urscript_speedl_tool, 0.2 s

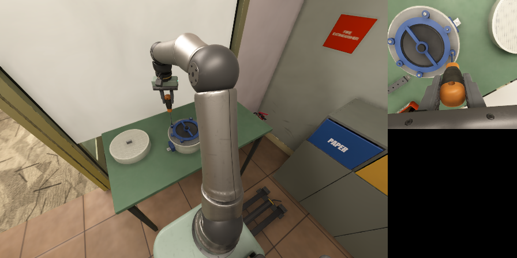R -129 424 593, 0 100 0, -100 0 -2, 31. Base. Camera 723, 0 73 68, 100 0 0

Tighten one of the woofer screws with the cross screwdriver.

speedl(in_tool([0.001, 0.000, 0.002, 0.00, 0.00, -0.02]), a=5)
rq_move(205)
set_base([0.000, 0.000, 0.00])
